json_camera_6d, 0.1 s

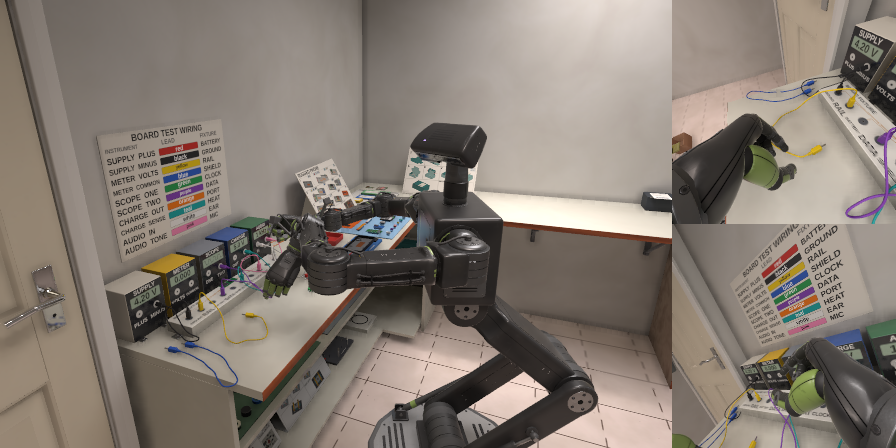R -200 39 1380, -51 55 -66, -85 -45 28, 12, tips 15 27 124, 15 66 126, 7 43 74, -10 40 66, -21 39 59. L -189 196 1224, -32 76 56, 38 -44 81, 10, tips 15 -29 124, 15 -65 126, 6 -44 74, -10 -40 66, -21 -39 60. Base. Camera 665, -2 -95 -32
{"right": {"position": [-0.200, 0.039, 1.380], "rotation": [0.144, -0.705, -0.695, -0.850, -0.448, 0.279], "gripper": 0.012, "thumb": [0.015, 0.027, 0.124], "index": [0.015, 0.066, 0.126], "middle": [0.007, 0.043, 0.074], "ring": [-0.010, 0.040, 0.066], "little": [-0.021, 0.039, 0.059]}, "left": {"position": [-0.189, 0.196, 1.224], "rotation": [-0.865, -0.478, 0.153, 0.385, -0.436, 0.814], "gripper": 0.010, "thumb": [0.015, -0.029, 0.124], "index": [0.015, -0.065, 0.126], "middle": [0.006, -0.044, 0.074], "ring": [-0.010, -0.040, 0.066], "little": [-0.021, -0.039, 0.060]}, "base": [0.000, 0.000, 0.000]}

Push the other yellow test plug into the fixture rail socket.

{"right": {"position": [-0.201, 0.040, 1.377], "rotation": [0.141, -0.703, -0.697, -0.850, -0.447, 0.278], "gripper": 0.013, "thumb": [0.015, 0.027, 0.124], "index": [0.015, 0.066, 0.126], "middle": [0.007, 0.043, 0.074], "ring": [-0.010, 0.040, 0.066], "little": [-0.021, 0.039, 0.059]}, "left": {"position": [-0.191, 0.198, 1.221], "rotation": [-0.865, -0.477, 0.152, 0.385, -0.439, 0.812], "gripper": 0.010, "thumb": [0.015, -0.029, 0.124], "index": [0.015, -0.065, 0.125], "middle": [0.006, -0.044, 0.073], "ring": [-0.010, -0.040, 0.066], "little": [-0.021, -0.039, 0.060]}, "base": [0.000, -0.003, 0.004]}
